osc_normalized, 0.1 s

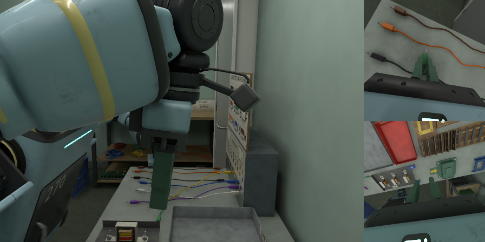R 398 -347 354, -12 1 -99, -1 -100 -1, 25. L 298 538 21, -9 57 -82, 98 18 1, 11. Base. Camera 433 -666 508, -3 98 -19, 100 3 0

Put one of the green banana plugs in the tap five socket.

[0.000, 0.000, 0.000, 0.000, 0.000, 0.000, 0.55, 0.061, -0.023, 0.110, -0.014, -0.003, -0.135, 1.00, 0.000, 0.000, 0.000]
